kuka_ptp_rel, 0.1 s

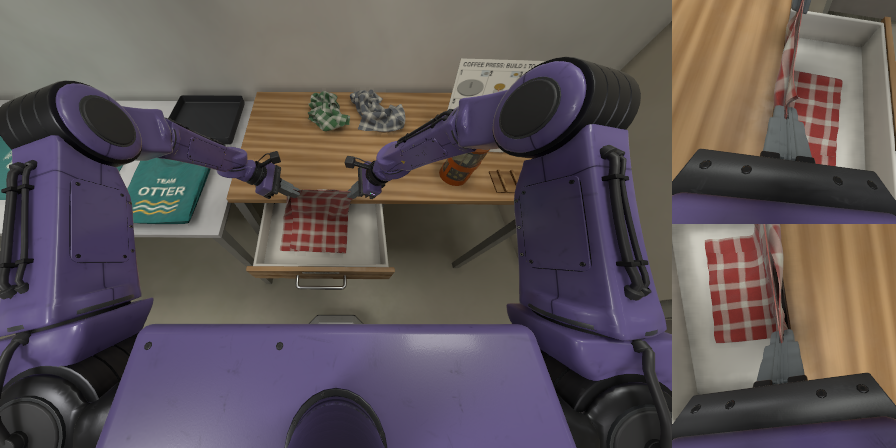R joints 120 0 16 90 39 -26 72, 550 -54 915, 14 45 -88, 99 0 16, 3. L joints 115 14 8 85 59 -52 56, 552 137 918, 5 -68 -73, -100 1 -8, 3. Torso joints 825. Base. Head 0 62. Camera 115 0 1522, 47 0 -88, 0 -100 0

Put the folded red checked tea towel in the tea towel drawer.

R: PTP_REL {A1 -0.63, A2 -0.39, A3 0.16, A4 -0.02, A5 0.03, A6 1.22, A7 -0.25}
R: GRIP(0.3)
L: PTP_REL {A1 -0.76, A2 0.31, A3 0.04, A4 -0.29, A5 -0.01, A6 0.18, A7 -0.65}
L: GRIP(0.0)
